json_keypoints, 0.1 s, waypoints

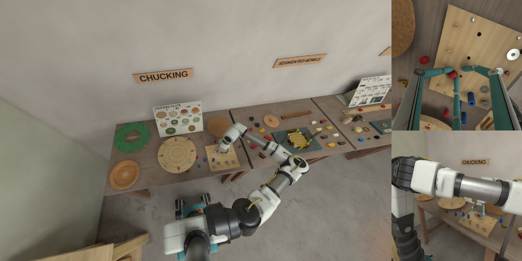R 470 -274 14, 8 10 -99, -98 18 -6, 27, tips 0 -19 200, 19 11 199, -17 10 199. Base. Head -10 58. Camera 87 -22 1006, 52 -9 -85, -17 -98 0
{"arm": {"points": [459.8, -286.0, 132.7, 493.0, -278.5, 15.3, 446.7, -269.9, 12.2], "thumb": [0.0, -18.9, 199.6], "index": [18.6, 10.9, 198.9], "middle": [-16.9, 9.7, 199.3]}, "base": [0.0, 0.0, 0.000], "head": [-0.174, 1.012]}

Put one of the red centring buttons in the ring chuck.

{"arm": {"points": [460.4, -285.7, 130.4, 491.7, -277.4, 12.9, 449.7, -269.6, 10.1], "thumb": [0.0, -15.8, 199.6], "index": [17.6, 9.9, 198.9], "middle": [-12.4, 7.2, 198.8]}, "head": [-0.162, 1.014]}
